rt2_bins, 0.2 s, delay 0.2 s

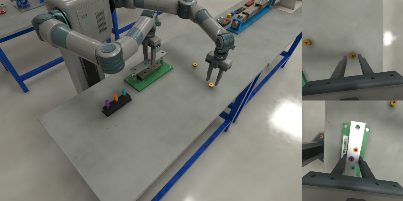R 432 108 108, 0 0 -100, 99 -10 0, 48. L 784 250 46, 0 0 -100, 99 -11 0, 46. Base. Camera 1040 -630 843, -41 51 -75, 78 63 0

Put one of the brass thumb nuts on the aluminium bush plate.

0 128 128 128 128 128 128 184 128 128 128 128 128 128 164 128 128 128
